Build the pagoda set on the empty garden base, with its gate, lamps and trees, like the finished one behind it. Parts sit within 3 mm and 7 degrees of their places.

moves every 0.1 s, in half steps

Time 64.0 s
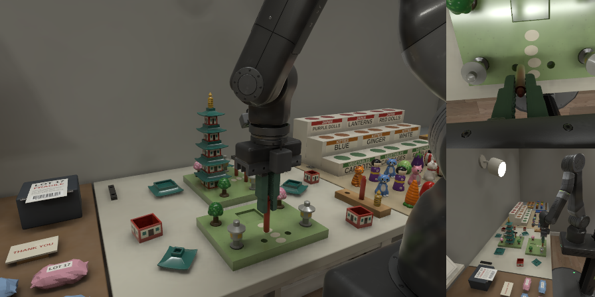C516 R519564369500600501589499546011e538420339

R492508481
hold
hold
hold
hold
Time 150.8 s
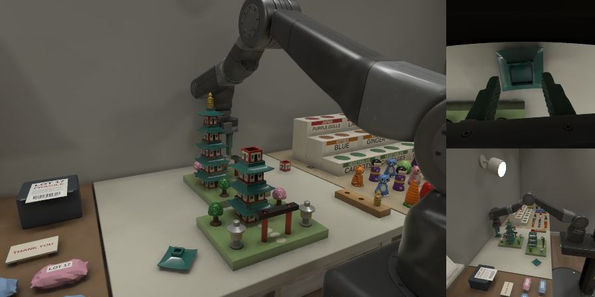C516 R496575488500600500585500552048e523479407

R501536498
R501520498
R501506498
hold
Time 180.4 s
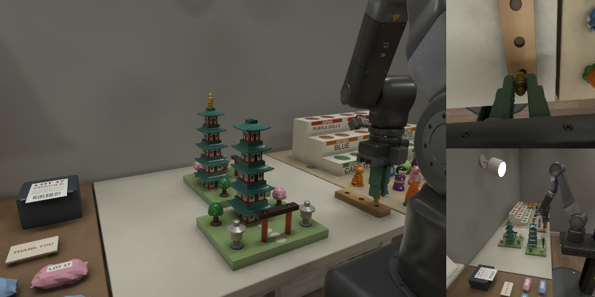C516 R587572402500600500589500545014e571427373

R445438489
R430432488
R421430487
R420432485
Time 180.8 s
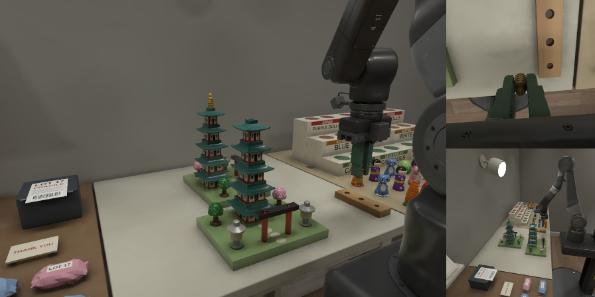C516 R573558400501600500589499545014e565419355

R421434487
R420434488
R419434487
R419434487
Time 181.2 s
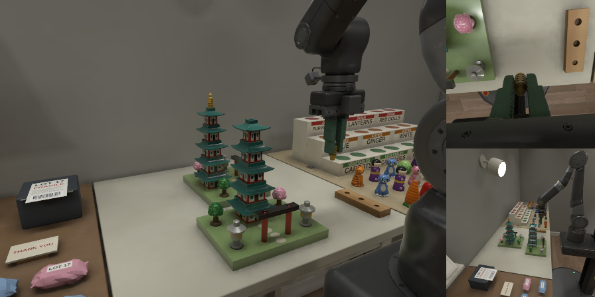C516 R556544397501600500589499545014e565414338

R417434488
R417436488
R416438487
R416438487
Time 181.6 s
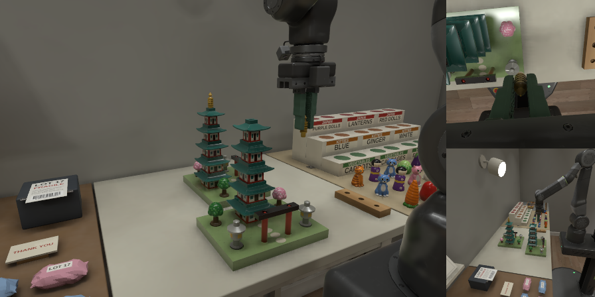C516 R539530394501600500589499545014e567413328

R413440488
R415444489
R420456488
R429470490
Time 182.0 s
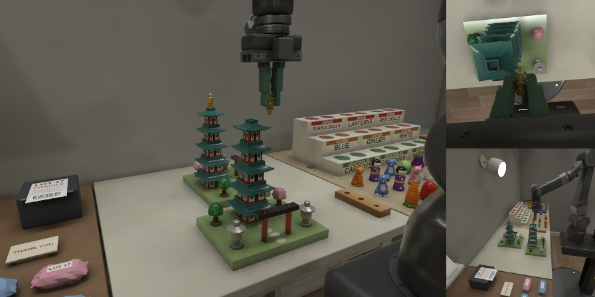C516 R521518392501600500589499545014e566413326

R449492493
R471510495
R490512497
hold
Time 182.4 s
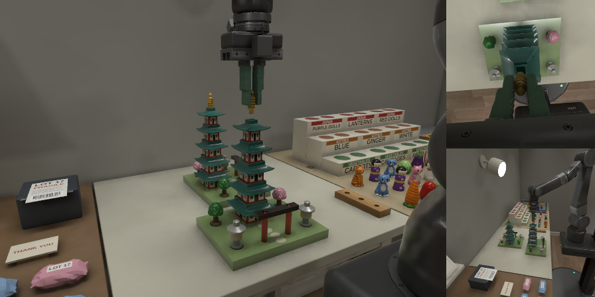C516 R513518391500600500589500545014e563413328

hold
R502500501
hold
hold
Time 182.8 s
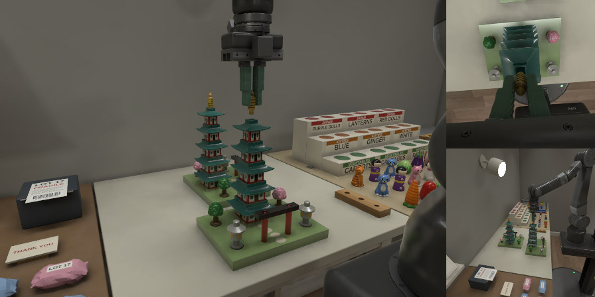C516 R513518391500600500589500545014e563413328

R500508500
R500518500
R500522500
R501520498500500500513
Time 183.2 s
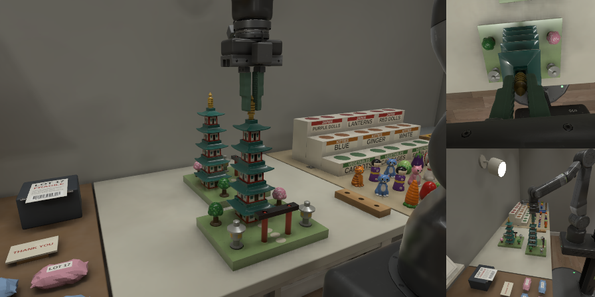C516 R513522391500600500589500545014e561414330

hold
R503502500
hold
hold
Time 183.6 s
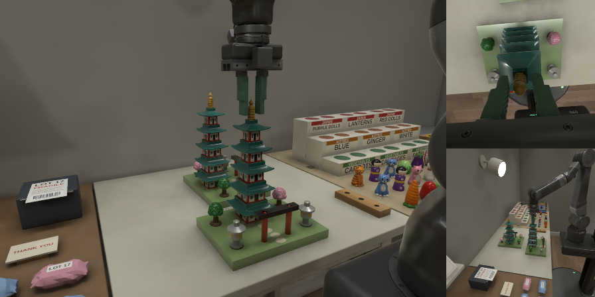C516 R513523391500600500589500545027e561414330

hold
R500484500
R500468500500500500533
R502454497
R506448492
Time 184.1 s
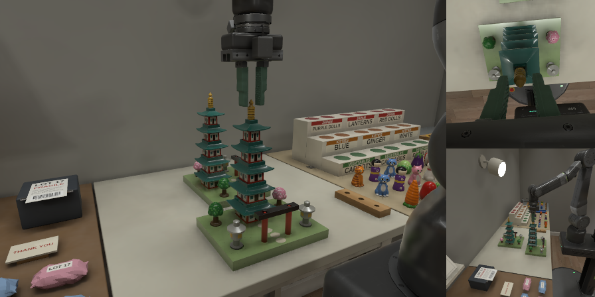C516 R513519391500600500589500545027e564413328

R519442479
R531440464
R541442451
R542446449
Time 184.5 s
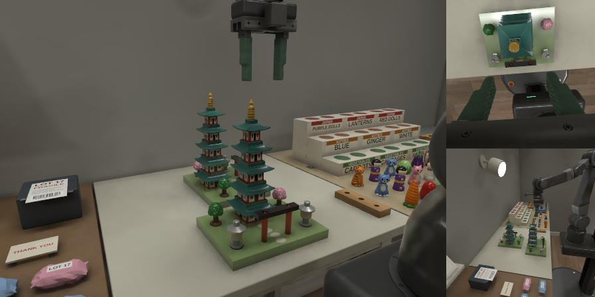C516 R518506385500600500589500545060e575413318

R534462460
R524480473
R513494487
R504498495
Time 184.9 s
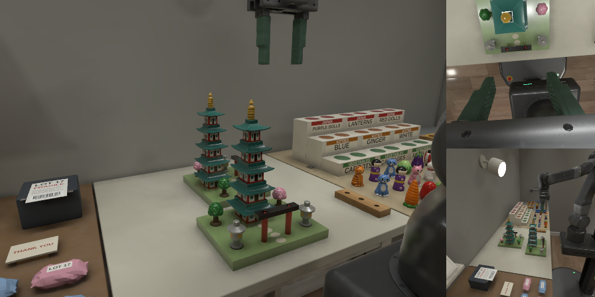C516 R524499377500600500589500545060e584414312

hold
hold
hold
hold
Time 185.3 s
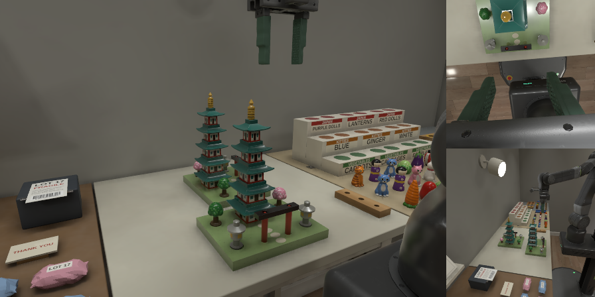C516 R524499377500600500589500545060e584414312

hold
hold
hold
hold
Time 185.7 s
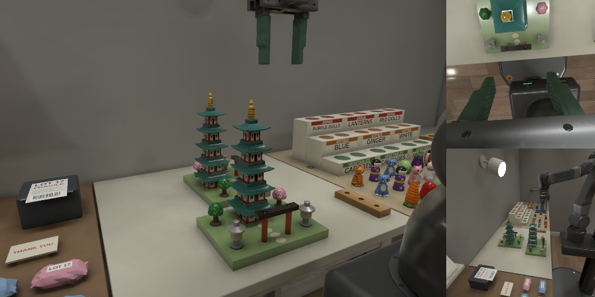C516 R524499377500600500589500545060e584414312

done
